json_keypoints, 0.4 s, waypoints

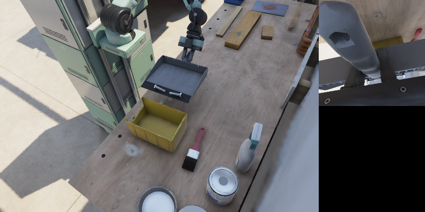R 556 -54 1039, 7 -67 -74, 100 9 1, 22. Camera 996 -774 1824, -41 44 -80, 82 56 -11
{"arm": {"points": [547.9, 26.6, 1127.5, 535.2, -56.0, 1038.8, 576.8, -52.1, 1039.1]}}

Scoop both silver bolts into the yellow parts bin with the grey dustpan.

{"arm": {"points": [550.9, 3.9, 1130.7, 548.5, -77.0, 1041.5, 568.8, -75.1, 1041.6]}}
